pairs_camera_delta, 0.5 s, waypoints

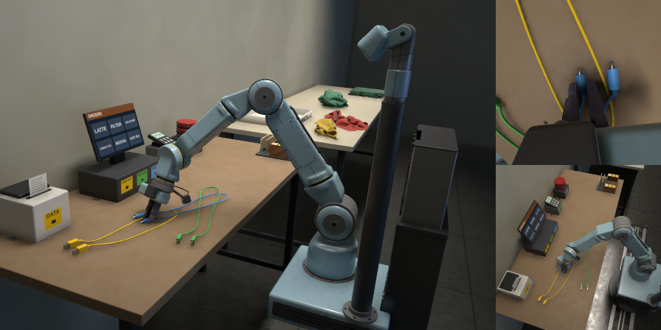R -288 157 1304, -36 93 -4, -72 -25 65, 12. Base. Camera 583, 6 -95 -31

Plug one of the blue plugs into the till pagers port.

position x=+2 y=-16 z=+4 rotation rx=+0.4 ry=+2.1 rz=+0.4 grip=-12
